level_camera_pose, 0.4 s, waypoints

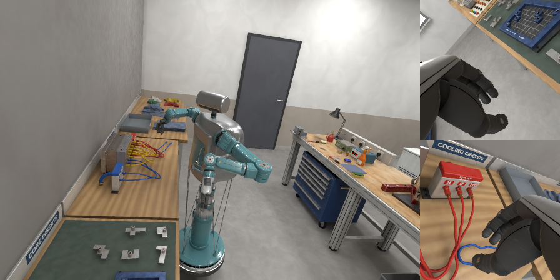R -328 751 1973, 0 100 0, -69 0 73, 28, tips 15 25 125, 21 69 125, 4 68 125. L 68 753 1044, 0 100 0, -5 0 100, 28, tips 15 -25 124, 21 -69 125, 4 -69 125. Base. Camera 989, 5 36 93, 99 -14 0
R418688743500600500431500573028t500500500i500500500m500500500 L517688511500600500495500600028t500500500i500500500m500500500 B500500500

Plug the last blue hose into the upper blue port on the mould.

Ri500501499m500501500 B491419445
